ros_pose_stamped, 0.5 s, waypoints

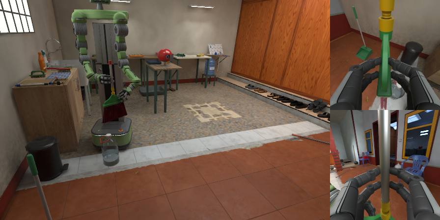R 497 153 949, 54 84 0, 84 -54 0, 15, tips 18 -15 145, 18 16 146, -18 15 145, -18 -15 145. L 458 200 756, 61 -62 -50, -71 -70 0, 5, tips 18 10 146, 18 -11 146, -18 -20 145, -18 19 146. Base. Camera 2111 526 1347, -92 6 -39, 5 100 2
right_pose: {position: {x: 0.4972, y: 0.1535, z: 0.9492}, orientation: {x: -0.619, y: -0.341, z: -0.621, w: 0.339}}
right_gripper: {position: 0.0147}
right_thumb: {thumb_x: 0.0183, thumb_y: -0.0151, thumb_z: 0.1453}
right_index: {index_x: 0.0184, index_y: 0.0156, index_z: 0.1456}
right_middle: {middle_x: -0.0184, middle_y: 0.0152, middle_z: 0.1453}
right_ring: {ring_x: -0.0184, ring_y: -0.0155, ring_z: 0.1453}
left_pose: {position: {x: 0.4578, y: 0.2003, z: 0.7561}, orientation: {x: 0.799, y: -0.335, z: 0.460, w: 0.193}}
left_gripper: {position: 0.0054}
left_thumb: {thumb_x: 0.0184, thumb_y: 0.0105, thumb_z: 0.1458}
left_index: {index_x: 0.0184, index_y: -0.0109, index_z: 0.1456}
left_middle: {middle_x: -0.0184, middle_y: -0.0198, middle_z: 0.1455}
left_ring: {ring_x: -0.0184, ring_y: 0.0192, ring_z: 0.1456}
base: {forward: 0.0000, left: 0.0000, turn_left: 0.000}

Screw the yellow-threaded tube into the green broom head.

right_pose: {position: {x: 0.4951, y: 0.1531, z: 0.9524}, orientation: {x: -0.653, y: -0.269, z: -0.655, w: 0.269}}
right_gripper: {position: 0.0003}
right_thumb: {thumb_x: 0.0183, thumb_y: 0.0088, thumb_z: 0.1330}
right_index: {index_x: 0.0184, index_y: -0.0186, index_z: 0.1265}
right_middle: {middle_x: -0.0184, middle_y: -0.0190, middle_z: 0.1258}
right_ring: {ring_x: -0.0184, ring_y: 0.0195, ring_z: 0.1250}
left_pose: {position: {x: 0.4574, y: 0.1995, z: 0.7563}, orientation: {x: 0.798, y: -0.335, z: 0.463, w: 0.192}}
left_gripper: {position: 0.0000}
left_thumb: {thumb_x: 0.0184, thumb_y: -0.0137, thumb_z: 0.1326}
left_index: {index_x: 0.0184, index_y: 0.0239, index_z: 0.1217}
left_middle: {middle_x: -0.0184, middle_y: 0.0158, middle_z: 0.1272}
left_ring: {ring_x: -0.0184, ring_y: -0.0149, ring_z: 0.1286}
base: {forward: 0.0003, left: -0.0003, turn_left: 0.001}
